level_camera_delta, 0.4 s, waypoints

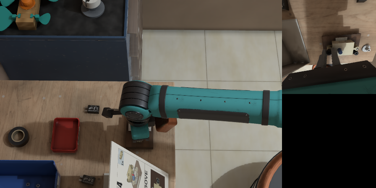R -29 1297 540, 0 100 0, -13 0 99, 16. Camera 1363, -2 89 46, 100 2 0

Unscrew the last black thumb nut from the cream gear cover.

R500499500500423500495
